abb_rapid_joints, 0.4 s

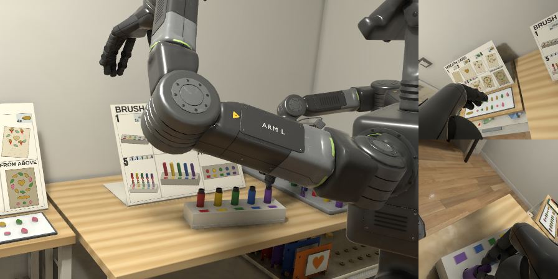R joints 107 60 -108 112 122 -52 -50, 404 -166 108, 0 4 -100, 2 100 4, 2, tips 15 33 124, 16 56 126, 7 44 65, -10 42 57, -22 42 52. L joints 116 49 -62 91 -101 106 -142, 499 282 418, 0 0 -100, -100 0 0, 96, tips 15 12 123, 21 -106 124, 4 -106 125, -13 -107 122, -28 -104 102. Torso joints 238. Base. Camera -176 999 543, 55 -80 -25, -81 -58 8
T_ROB_R: MoveAbsJ [107.4,60.2,-108.0,112.5,122.3,-52.1,-50.3], vmax, fine, tool0;
T_ROB_R: g_MoveTo 1.7;
T_ROB_R: Set_thumb [14.6,33.2,124.0];
T_ROB_R: Set_index [16.0,55.8,125.7];
T_ROB_R: Set_middle [6.9,44.0,65.1];
T_ROB_R: Set_ring [-10.4,42.2,57.2];
T_ROB_R: Set_little [-22.1,41.7,52.0];
T_ROB_L: MoveAbsJ [115.9,49.0,-61.6,90.8,-100.8,105.9,-142.4], vmax, fine, tool0;
T_ROB_L: g_MoveTo 96.0;
T_ROB_L: Set_thumb [15.0,12.0,123.1];
T_ROB_L: Set_index [21.1,-105.7,124.2];
T_ROB_L: Set_middle [4.0,-106.2,125.3];
T_ROB_L: Set_ring [-12.6,-106.9,121.5];
T_ROB_L: Set_little [-28.2,-104.4,102.2];
Set_torso [238.5];
Set_base [0.0,0.0,0.0];

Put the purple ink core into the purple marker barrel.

T_ROB_R: MoveAbsJ [107.6,60.3,-108.0,112.6,122.3,-52.2,-50.1], vmax, fine, tool0;
T_ROB_R: g_MoveTo 2.7;
T_ROB_R: Set_thumb [14.6,32.2,124.0];
T_ROB_R: Set_index [16.0,56.9,125.7];
T_ROB_R: Set_middle [6.8,44.5,64.7];
T_ROB_R: Set_ring [-10.5,42.2,57.2];
T_ROB_R: Set_little [-21.7,41.7,52.0];
Set_base [0.1,0.0,0.0];
